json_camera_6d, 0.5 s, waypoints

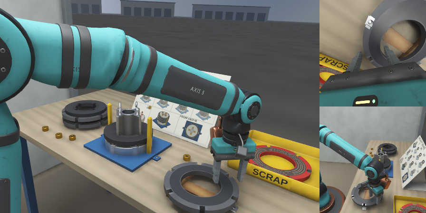R 199 206 711, -4 94 35, -99 1 -14, 64. Camera 482, 4 -94 -35
{"arm": {"position": [0.199, 0.206, 0.711], "rotation": [0.138, 0.350, -0.927, -0.990, 0.013, -0.143], "gripper": 0.064}}

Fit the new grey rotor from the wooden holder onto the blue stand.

{"arm": {"position": [0.198, 0.217, 0.716], "rotation": [0.147, 0.349, -0.926, -0.988, 0.015, -0.152], "gripper": 0.064}}
